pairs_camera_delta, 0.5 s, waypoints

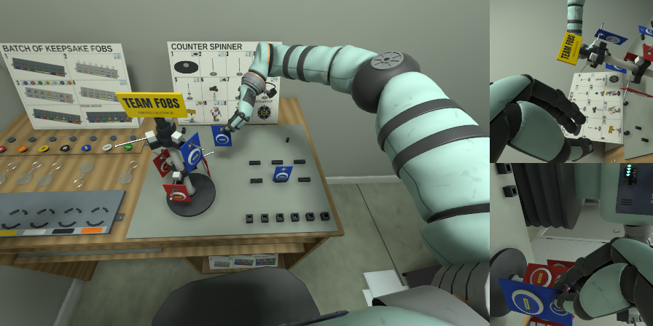R -46 -98 527, -67 53 51, 5 72 -69, 0, tips 13 34 104, 21 43 105, 4 43 105. L -415 23 277, 9 2 100, -79 61 5, 14, tips 12 -26 105, 20 -53 106, 6 -53 105. Base. Head -10 48. Camera 551, 2 -61 -79

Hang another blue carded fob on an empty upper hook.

R: position x=-80 y=-57 z=-72 rotation rx=-0.1 ry=+0.5 rz=+0.1 thumb thumb_x=+1 thumb_y=+13 thumb_z=-5 index index_x=-2 index_y=-7 index_z=-2 middle middle_x=+0 middle_y=-7 middle_z=-3 | L: position x=+1 y=+0 z=+0 rotation rx=-0.2 ry=+0.5 rz=+0.2 grip=+1 thumb thumb_x=+0 thumb_y=+0 thumb_z=+0 index index_x=+0 index_y=+1 index_z=+0 middle middle_x=+0 middle_y=+0 middle_z=+0 | base forward=+0 left=+0 turn_left=+0.0
